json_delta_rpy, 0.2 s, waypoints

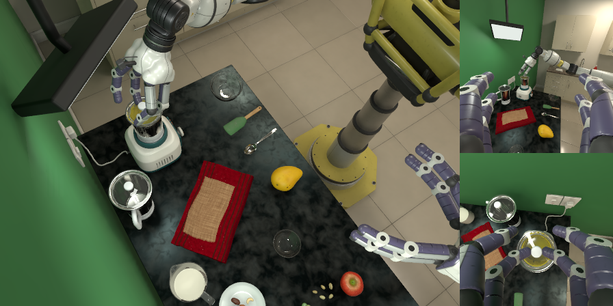R 1072 -216 1148, 47 11 -87, 21 -98 0, 83, tips 29 -57 234, 29 52 234, -29 26 232, -29 -25 232. L 676 413 1399, 36 -93 -7, -93 -36 8, 202, tips 29 117 235, 29 -117 234, -29 -117 234, -29 117 234. Camera 1149 446 2122, -25 -35 -90, -88 47 6

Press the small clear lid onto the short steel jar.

{"right": {"position": {"x": -0.4, "y": 0.3, "z": 3.4}, "rotation": {"roll": 0.0, "pitch": -0.1, "yaw": 0.0}, "thumb": {"thumb_x": 0.0, "thumb_y": -0.7, "thumb_z": -0.2}, "index": {"index_x": 0.0, "index_y": -0.4, "index_z": -0.1}, "middle": {"middle_x": 0.0, "middle_y": -7.9, "middle_z": -2.4}, "ring": {"ring_x": 0.0, "ring_y": 8.6, "ring_z": -3.0}}, "left": {"position": {"x": -0.3, "y": 0.2, "z": -0.1}}}
